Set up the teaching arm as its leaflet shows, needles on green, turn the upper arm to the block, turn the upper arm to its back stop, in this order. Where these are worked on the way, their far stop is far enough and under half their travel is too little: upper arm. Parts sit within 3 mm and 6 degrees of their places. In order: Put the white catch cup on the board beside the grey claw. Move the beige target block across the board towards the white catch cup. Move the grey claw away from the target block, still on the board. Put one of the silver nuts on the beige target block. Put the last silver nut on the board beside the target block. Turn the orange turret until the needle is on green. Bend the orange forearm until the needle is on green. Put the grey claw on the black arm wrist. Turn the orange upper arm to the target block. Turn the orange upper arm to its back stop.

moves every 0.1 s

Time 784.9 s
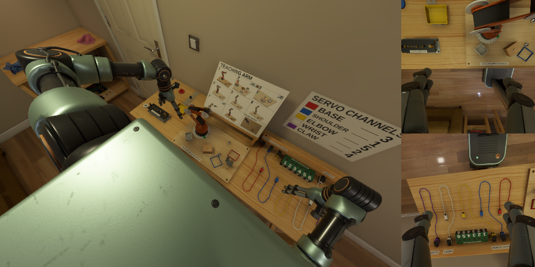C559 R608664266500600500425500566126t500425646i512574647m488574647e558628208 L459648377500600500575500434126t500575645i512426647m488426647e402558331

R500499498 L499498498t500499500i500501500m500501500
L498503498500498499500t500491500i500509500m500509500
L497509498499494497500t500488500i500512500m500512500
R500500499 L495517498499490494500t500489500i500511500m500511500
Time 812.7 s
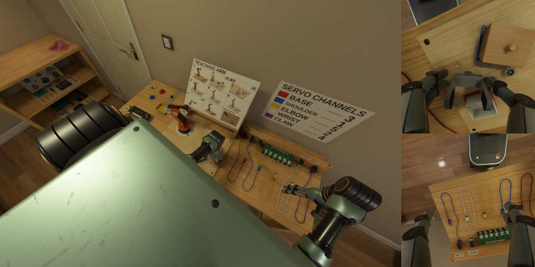C559 R608664266500600500425500566126t500425646i512574647m488574647e558628209 L519713335500600500443500582072t500545645i512456647m488456647e468629279

L500499500
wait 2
Lt500495500i500504500m500504500
L499499499t500488500i500512500m500512500
Lt500488500m500512500
Lt500488500i500512500m500512500
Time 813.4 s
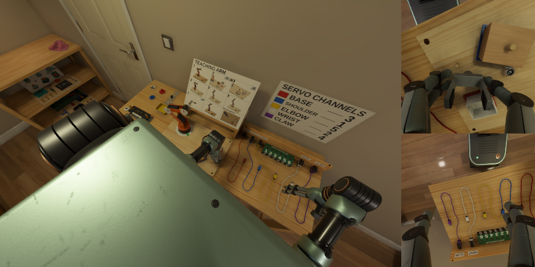C559 R608664266500600500425500566126t500425646i512574647m488574647e558628209 L519713335500600500443500582054t500536645i512465647m488465647e468629279

Lt500498500i500502500m500502500
Lt500490498i500508499m500508499
Lt500480494i500515496m500515496
Lt500474491i500520494m500520494
hold
Lt500473491i500521494m500521494
Li500521495m500521495
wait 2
L499494500
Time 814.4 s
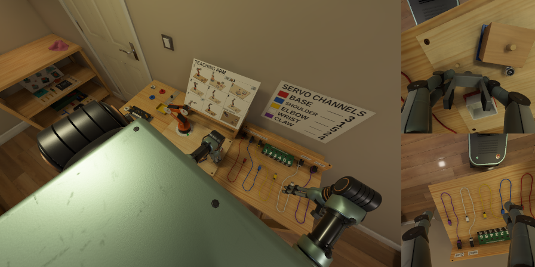C559 R608664266500600500425500566126t500425646i512574647m488574647e558628209 L519713335500600500443500582046t500531645i512468646m488468646e468629279

L498489503
L493484511
L488481520
L483482531
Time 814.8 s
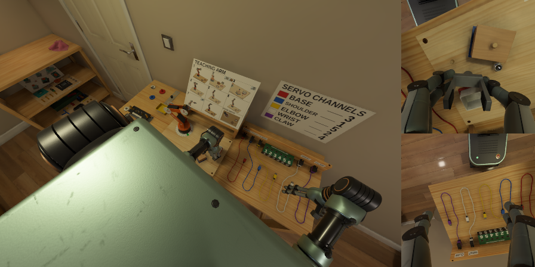C559 R608664266500600500425500566126t500425646i512574647m488574647e558628209 L517707340500600500443500582046t500531645i512468646m488468646e465629282

L480486538
L477490541
L477494542
L478500539
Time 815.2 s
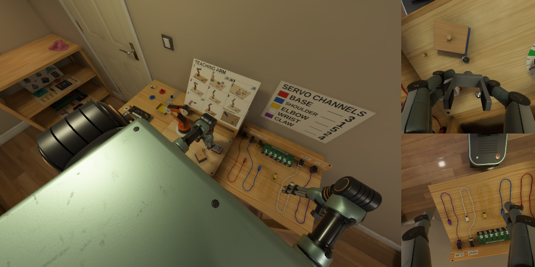C559 R608664266500600500425500566126t500425646i512574647m488574647e558628208 L508703356500600500443500582046t500531645i512468646m488468646e460627295

L481506535
L486512525
L490514517
L494512509
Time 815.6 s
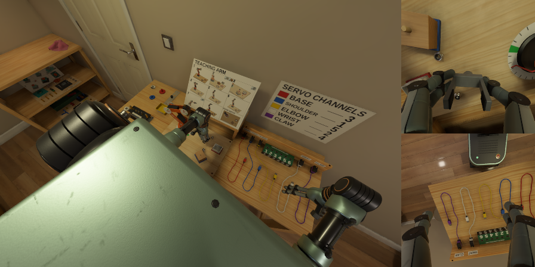C559 R608664266500600500425500566126t500425646i512574647m488574647e558628208 L502708368500600499443501582046t500531645i512469646m488468646e460624305

L498507503
L500503500
hold
hold
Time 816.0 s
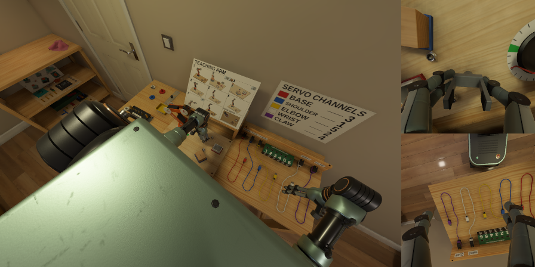C559 R608664266500600500425500566126t500425646i512574647m488574647e558628208 L501710369500600500443500582046t500531645i512469646m488468646e461623307

hold
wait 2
L499501498
L499504498
L499505499
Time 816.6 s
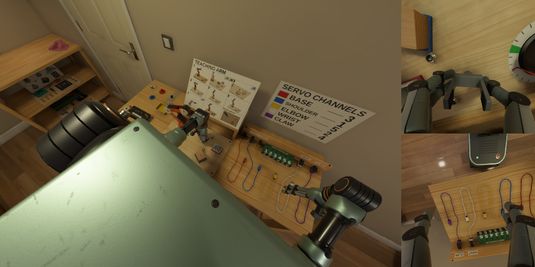C559 R608664266500600500425500566126t500425646i512574647m488574647e558628208 L501711369500600500443500582046t500531645i512469646m488468646e461623307

L500504500500500499500
L500503499
L499502499
L500501499
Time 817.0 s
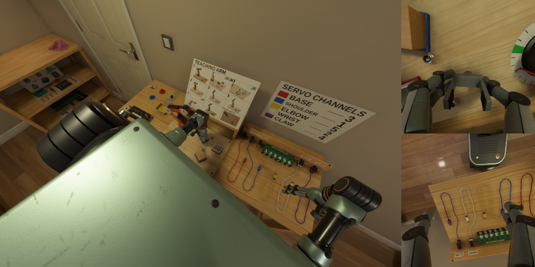C559 R608664266500600500425500566126t500425646i512574647m488574647e558628208 L501713369501600499443501582046t500531645i512468646m488468646e461623307

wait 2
Lt500479494i500517496m500517496
Lt500485498i500511499m500511499
Lt500504505i500495503m500493504
Lt500528505i500473504m500471504
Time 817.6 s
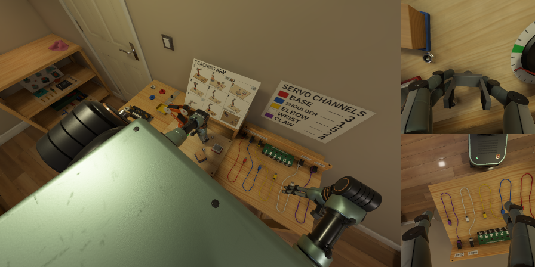C559 R608664266500600500425500566126t500425646i512574647m488574647e558628209 L501713369501600500443501582051t500534648i512466648m488465649e462623307

Lt500539501i500467502m500465501
Lt500536496i500465497m500470497
Lt500519495m500481495
Lt500508497
